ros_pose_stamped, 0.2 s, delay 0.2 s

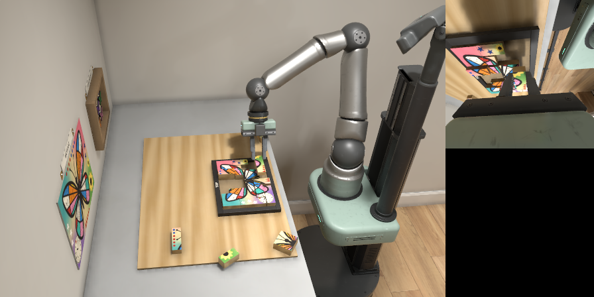R 354 7 87, 0 44 -90, -100 0 0, 26. Base. Camera 597 1153 1066, -8 -77 -63, -100 10 1
pose: {position: {x: 0.3538, y: 0.0066, z: 0.0872}, orientation: {x: -0.690, y: 0.688, z: 0.158, w: 0.160}}
gripper: {position: 0.0260}
base: {forward: 0.0000, left: 0.0000, turn_left: 0.000}

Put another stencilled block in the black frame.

pose: {position: {x: 0.3395, y: -0.0034, z: 0.0742}, orientation: {x: -0.691, y: 0.687, z: 0.159, w: 0.159}}
gripper: {position: 0.0200}
base: {forward: -0.0001, left: 0.0001, turn_left: 0.000}
